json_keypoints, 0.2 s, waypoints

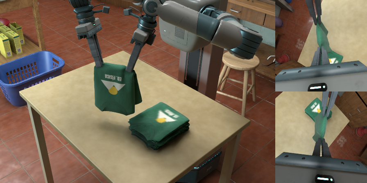R 698 144 295, -4 33 -94, 82 56 16, 6. L 628 249 295, 30 -16 -94, -81 -56 -16, 6. Base. Camera 1310 1101 936, -53 -63 -57, -77 64 1
{"right": {"points": [702.9, 104.9, 407.9, 687.5, 136.8, 292.5, 708.8, 151.4, 296.7]}, "left": {"points": [592.5, 268.3, 407.8, 617.5, 241.9, 292.7, 638.8, 256.5, 297.0]}, "base": [0.0, 0.0, 0.000]}

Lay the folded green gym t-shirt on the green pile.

{"right": {"points": [698.4, 123.7, 403.1, 696.0, 162.2, 288.8, 717.1, 172.9, 294.6]}, "left": {"points": [609.4, 301.7, 401.5, 639.2, 276.6, 287.4, 660.6, 287.5, 293.2]}, "base": [-0.4, -0.5, 0.000]}
